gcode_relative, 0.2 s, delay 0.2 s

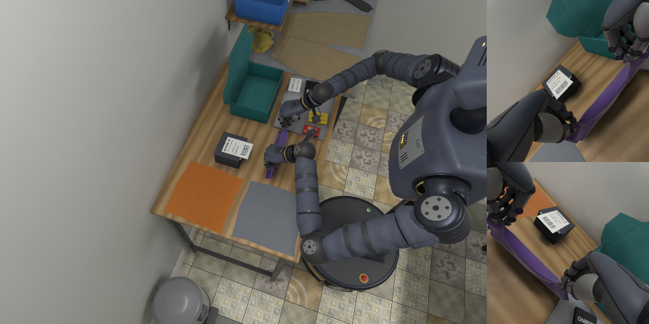R 476 -210 113, 0 0 -100, 99 16 0, 0, tips 17 48 124, 22 59 126, 4 53 125, -13 50 122, -28 52 109. L 494 -28 113, 0 0 -100, -95 32 1, 0, tips 15 -39 126, 22 -53 126, 2 -50 126, -13 -47 122, -27 -49 109. Base. Camera 462 558 1217, 12 -44 -89, -97 -24 -1

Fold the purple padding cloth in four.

T1 G91 G1 X-12.8 Y3.6 Z-5.1 A-0.3 B-1.2 C0.0 S0.0
T2 G91 G1 X-13.3 Y1.5 Z-4.5 A-0.4 B-1.9 C-0.4 S0.4
